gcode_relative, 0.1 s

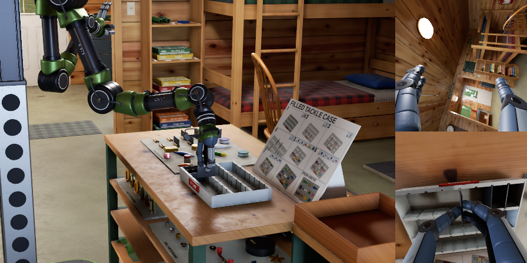R 459 -574 81, 0 5 -100, -1 100 5, 0, tips 0 -6 145, 12 9 146, -12 8 147. L 411 586 478, 64 71 29, 19 22 -96, 126, tips 0 75 145, 12 -74 147, -12 -74 147. Base. Camera -250 -2331 718, 35 90 -26, 93 -36 1

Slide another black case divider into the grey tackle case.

T1 G91 G1 X-0.1 Y0.2 Z-2.1 A0.6 B-0.2 C0.6 S0.0
